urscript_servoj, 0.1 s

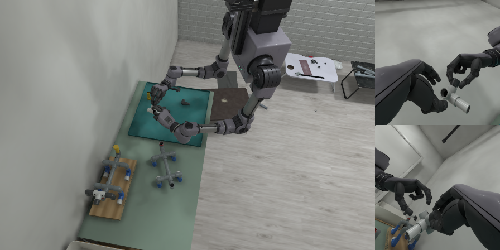R joints 3 -1 100 93 -49 -82, 536 -32 282, 57 70 -43, 29 33 90, 20, tips 14 28 124, 22 63 126, 5 63 126, -12 43 56, -28 40 50. L joints 4 1 99 93 -51 -79, 538 42 282, 52 -72 -46, -30 35 -89, 47, tips 15 -16 124, 23 -78 125, 5 -78 125, -11 -40 66, -27 -37 59. Torso joints 586. Base. Camera 603 938 1428, -16 -55 -82, -97 23 3
servoj([0.0438, -0.0216, 1.7440, 1.6238, -0.8606, -1.4387]) # right
rq_move(202) # right
set_thumb([0.014, 0.028, 0.124]) # right
set_index([0.022, 0.063, 0.126]) # right
set_middle([0.005, 0.063, 0.126]) # right
set_ring([-0.012, 0.043, 0.056]) # right
set_little([-0.028, 0.040, 0.050]) # right
servoj([0.0721, 0.0182, 1.7330, 1.6191, -0.8980, -1.3703]) # left
rq_move(130) # left
set_thumb([0.015, -0.016, 0.124]) # left
set_index([0.023, -0.078, 0.125]) # left
set_middle([0.005, -0.078, 0.125]) # left
set_ring([-0.011, -0.040, 0.066]) # left
set_little([-0.027, -0.037, 0.059]) # left
set_torso([0.586])
set_base([0.000, 0.000, 0.0000])

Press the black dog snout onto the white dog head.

rq_move(243) # right
set_thumb([0.016, 0.049, 0.118]) # right
set_index([0.021, 0.052, 0.122]) # right
set_middle([0.005, 0.052, 0.121]) # right
set_little([-0.027, 0.040, 0.051]) # right
servoj([0.0925, -0.0082, 1.6933, 1.6011, -0.9016, -1.3796]) # left
rq_move(150) # left
set_thumb([0.015, -0.020, 0.124]) # left
set_index([0.023, -0.073, 0.125]) # left
set_middle([0.005, -0.073, 0.125]) # left
set_ring([-0.012, -0.041, 0.065]) # left
set_base([0.000, 0.000, -0.0001])
